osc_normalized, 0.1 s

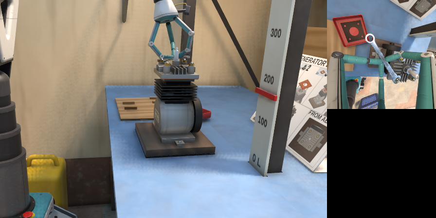R 603 -100 981, 22 -22 -95, -22 -96 18, 6, tips 0 -4 166, 15 9 168, -6 3 167. Camera 443 -1052 1121, 13 95 -29, 99 -12 5

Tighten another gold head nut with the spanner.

[0.007, -0.008, 0.000, 0.000, 0.000, -0.028, 1.00, 0.000, 0.000, 0.000, 0.000, 0.000, 0.000, 0.000, 0.000, 0.000]
